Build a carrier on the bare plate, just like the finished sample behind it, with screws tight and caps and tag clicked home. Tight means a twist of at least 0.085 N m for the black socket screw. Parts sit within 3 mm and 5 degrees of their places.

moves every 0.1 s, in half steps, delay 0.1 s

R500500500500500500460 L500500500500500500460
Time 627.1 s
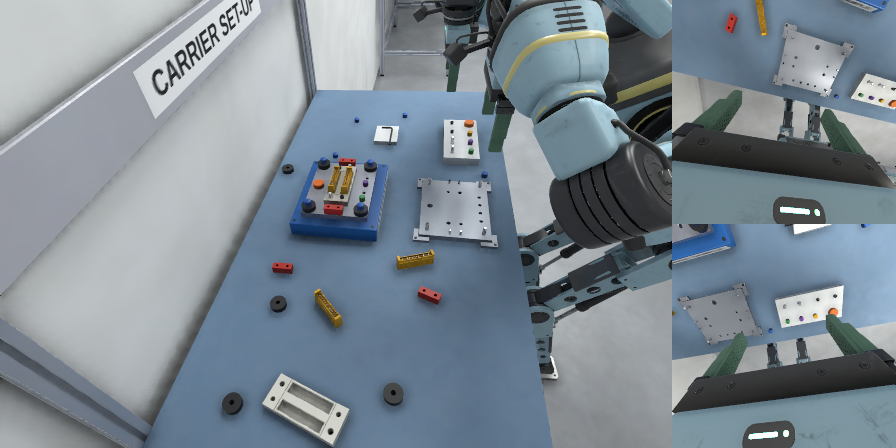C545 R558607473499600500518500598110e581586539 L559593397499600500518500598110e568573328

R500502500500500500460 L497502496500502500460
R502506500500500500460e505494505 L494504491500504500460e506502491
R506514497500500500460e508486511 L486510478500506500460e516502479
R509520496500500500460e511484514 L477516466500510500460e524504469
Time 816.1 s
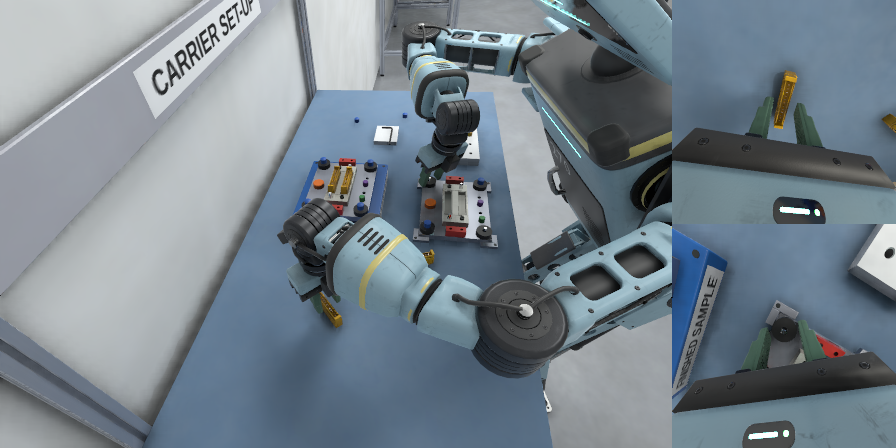C545 R545658441485596523586501550039e544597505 L479657352499600500584501555031e542606307

R500476500 L500516500
R500486500 L498508500
hold
hold
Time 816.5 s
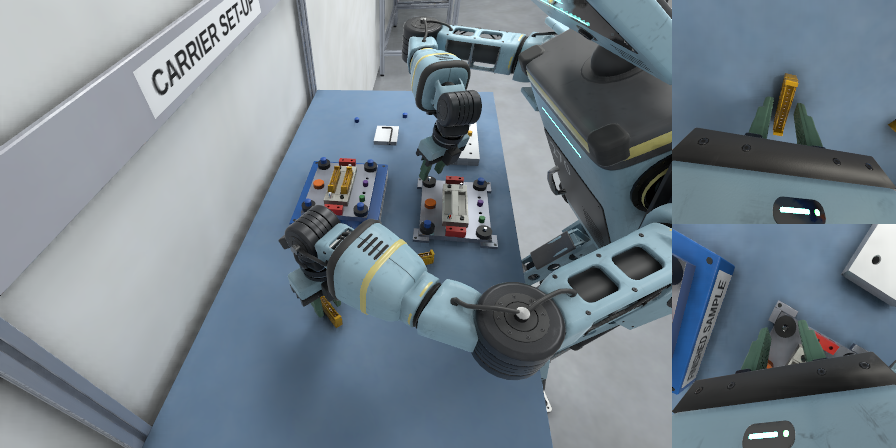C545 R545654441485596523586501550039e545594506 L479660352499600500584501555031e542608307

hold
R500500500500500500491 L500500500500500500470
hold
hold
hold
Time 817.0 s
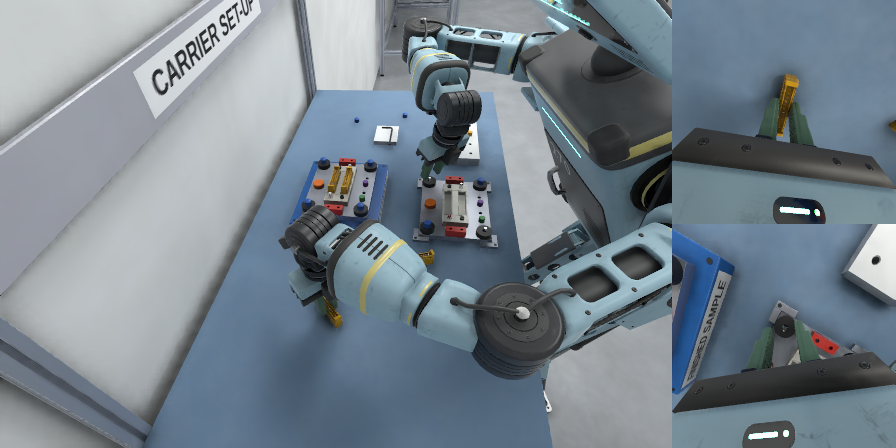C545 R545654441485596523586501550030e545594506 L479660352499600500584501555015e542608307

R497500507 L500494500
R491500518498502498500 L500488500
R481500540495500497500 L505480505
R468502565495500497500e549500576 L515474513500504500500
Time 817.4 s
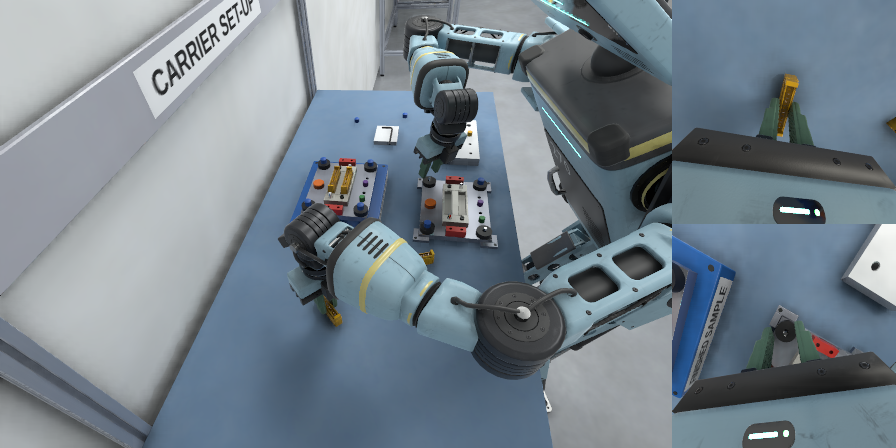C545 R544654444486597522587501550030e546594508 L479658352499600501584501555015e542607307

R459502583493500497500e565500585 L532470530500510500500
R455500592493500497500e576502585 L555470551500516500500e502486491
R455500594493500495500e576504575 L568470564500522498500e502484498
R457500592493500495500e571502560 L572472567500522498500
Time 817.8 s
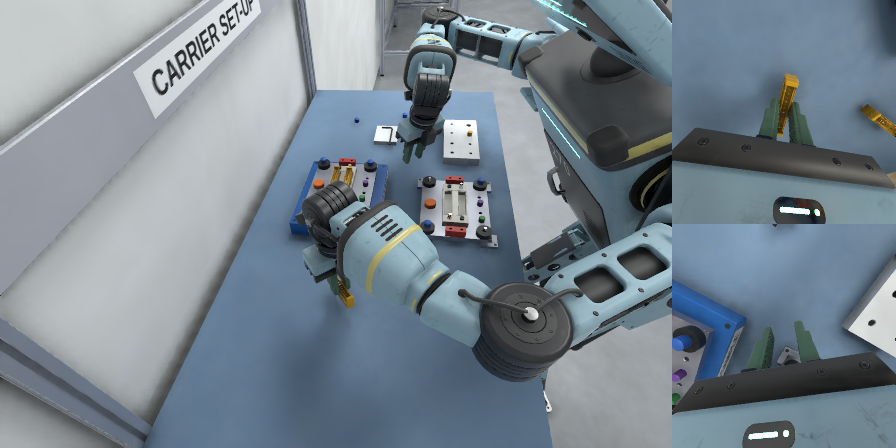C545 R535654462489598518587501550030e560595525 L488652361498600500588502547015e543605305

R455502594493500497500 L575480571502522498500
R455500592493500497500 L573482571502524498500
R455502592495500497500 L575484571500524498500
R455502592495500497500 L575486571500524500500
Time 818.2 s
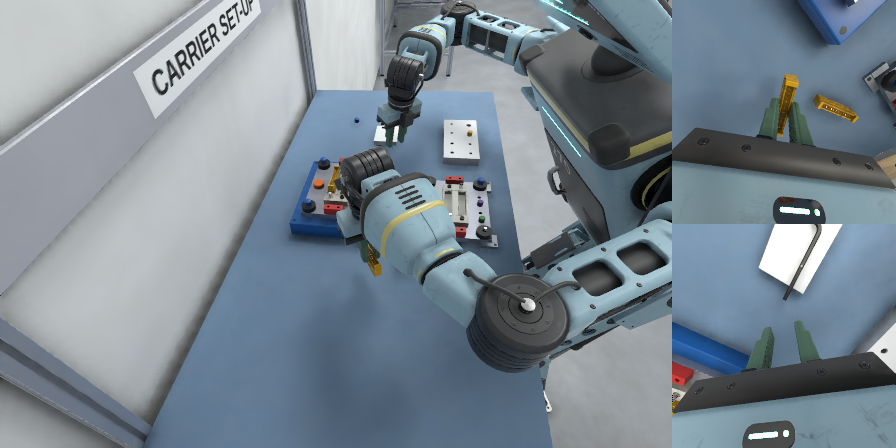C545 R525654483492599513587501550030e574596537 L504647376499600501595501531015e542603307

R455502592493500495500 L575490571500524500500
R454502590493500497500 L573494569500522498500
R454502590493500497500 L573496569500522498500e484494546
R455500592493500497500e509496504 L573496569500522500500
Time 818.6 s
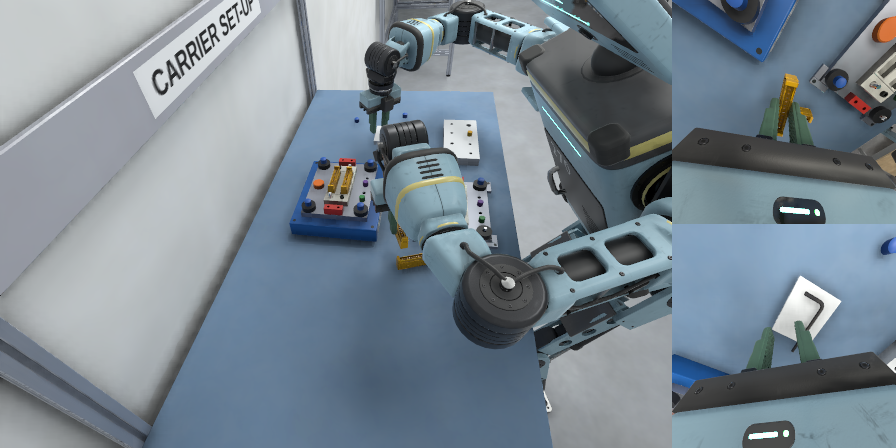C545 R515655503495600508587500550030e582597541 L521645391499600500599501514015e539604315

R455500592493500497500 L575498571502524500500
R455500592495500497500 L575498571502524500500
R461504581495500497500 L575502569500522498500
R466502564496500499500 L573504569500522500500
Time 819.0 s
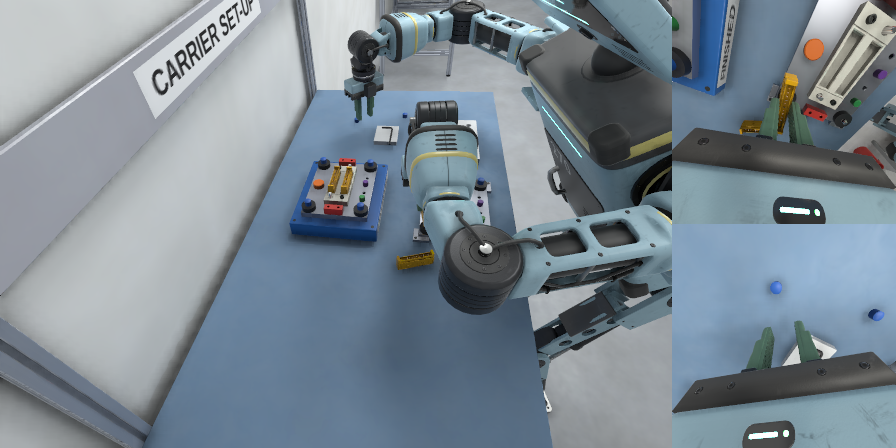C545 R505655523498600503587500550030e582597541 L537645406499600501600501496015e536603327

R476502545498500498500 L565508563500520500500
R487502525 L555512551500518500500
R494500511 L537516534502512500500
L522522520502506500500
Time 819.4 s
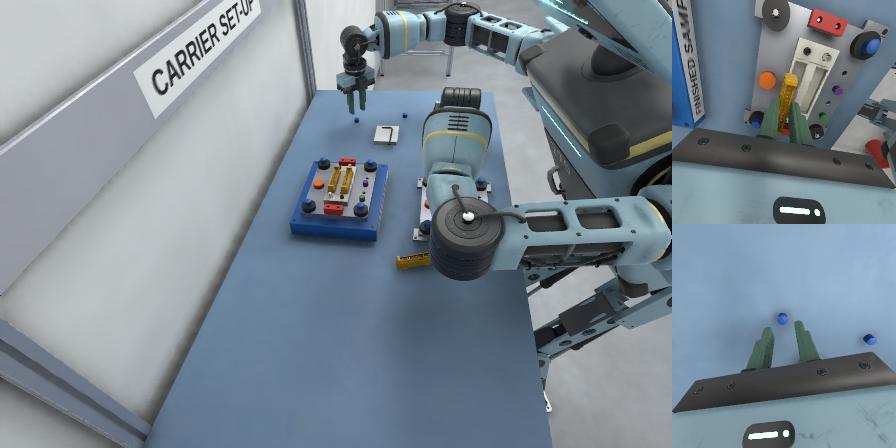C545 R501655532500600501587500550030e578597539 L550647418499600500598501482015e535604342

L510520508
L505514503500502500500
hold
hold
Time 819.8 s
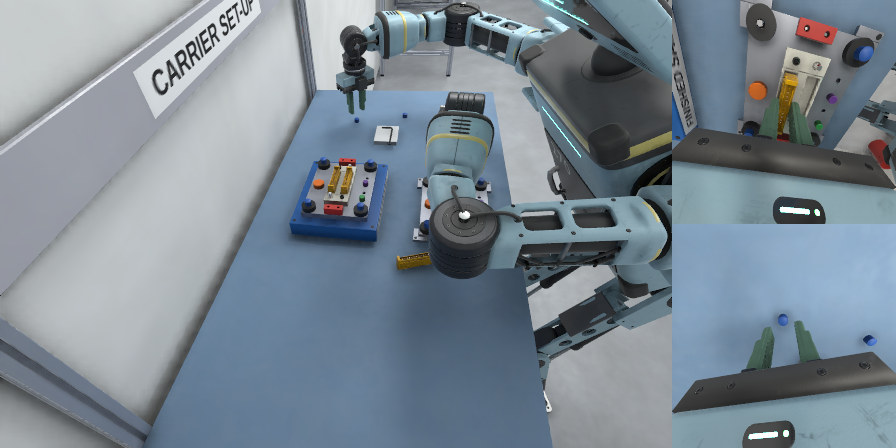C545 R501655532499600501587500550030e578597539 L553651420499600501598501480015e536606345

L498500500
hold
hold
L500502500
L500506500
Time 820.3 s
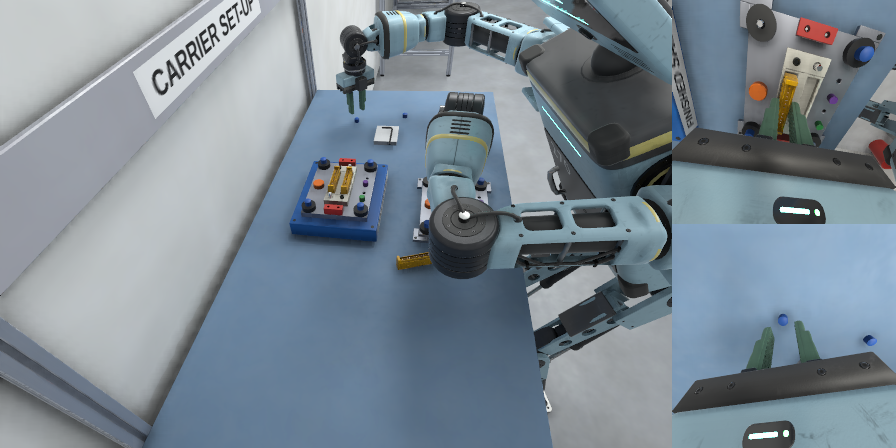C545 R501655532499600501587500550030e578597539 L552651420499600501598501480015e536606345

L500510500
L500512498
L500512498
L500514500
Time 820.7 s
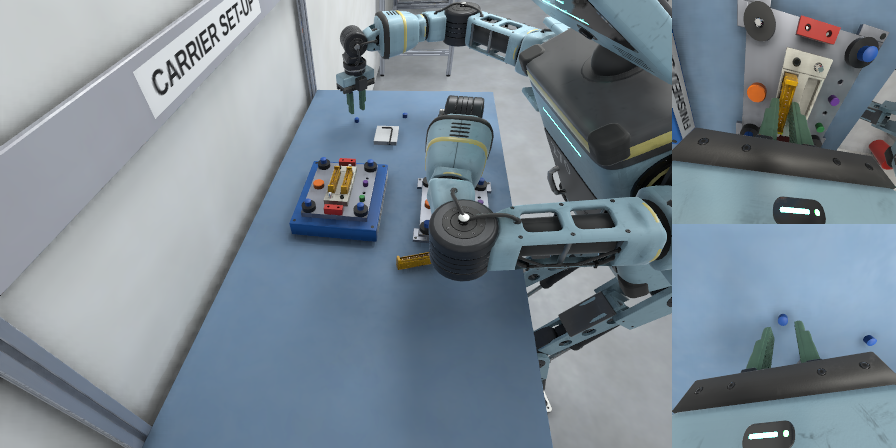C545 R501655532499600501587500550030e578597539 L552653420499600501598501480015e536607344

L500512500
L500512500
L500510500
L500500500
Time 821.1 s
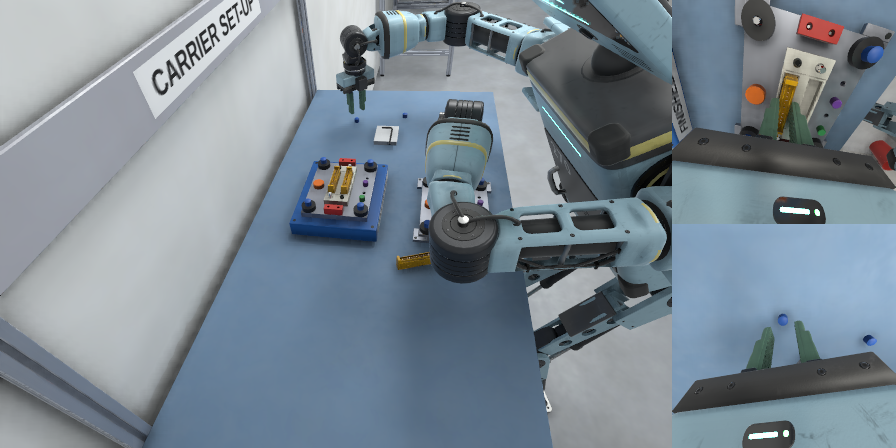C545 R501655532499600501587500550030e578597539 L552655420499600501598501480015e536608344

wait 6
L500502500
L500504500
L500506500
hold
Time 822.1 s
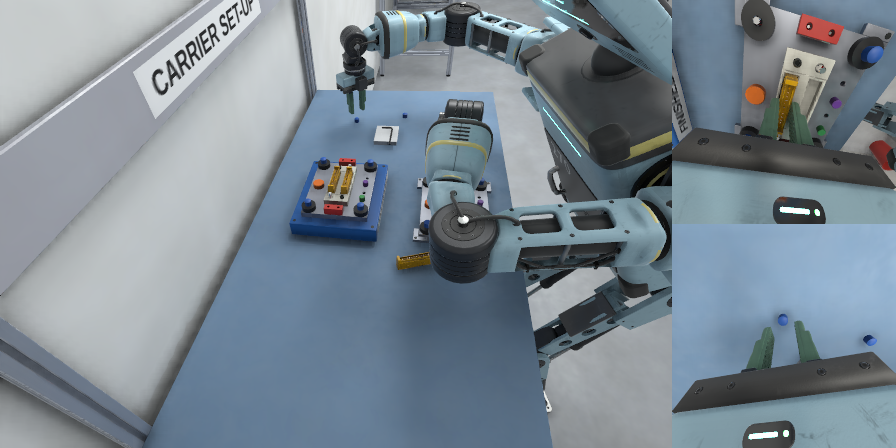C545 R501655532499600501587500550030e578597539 L553655420499600501598501480015e536608344

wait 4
L502506500
hold
L500506498
L498506498
hold
hold
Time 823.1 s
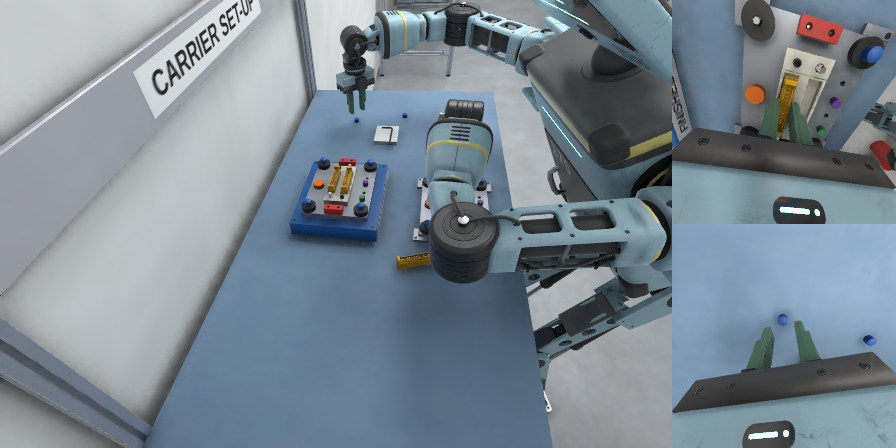C545 R501655532499600501587500550030e578597539 L553655420499600501598501480015e536608344

L496506501
L498506502
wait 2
L501506504
L503506504
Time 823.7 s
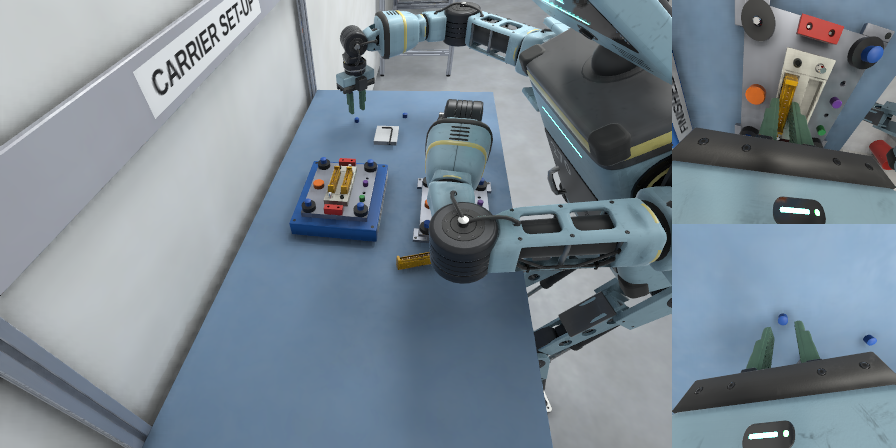C545 R501655532499600501587500550030e578597539 L552655420499600501598501480015e536608344

hold
L504506499
L504506497
L503506495
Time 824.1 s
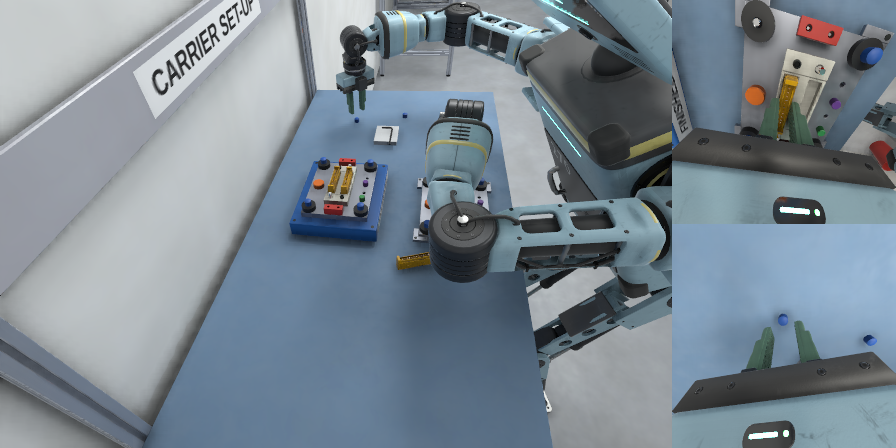C545 R501655532499600501587500550030e578597539 L553655420499600501598501480015e536608345

hold
L501506494
L498506492
L498508492
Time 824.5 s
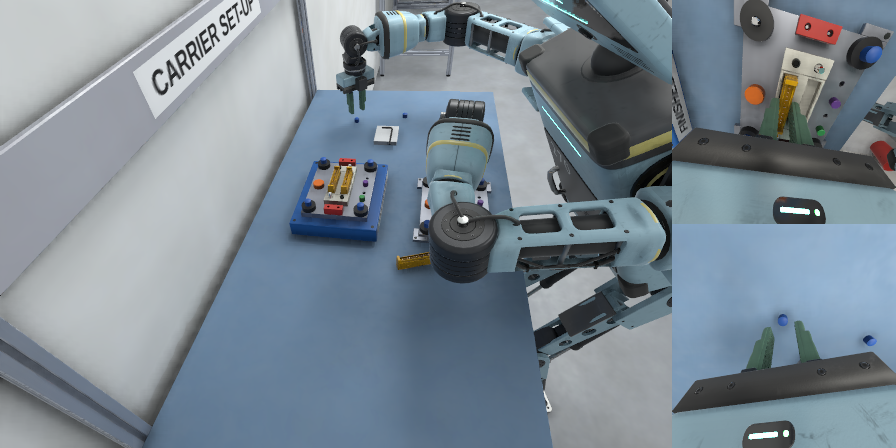C545 R501655532499600501587500550030e578597539 L553655420499600501598501480015e536608344

L497508493
L495506493
L493506493
L490508492
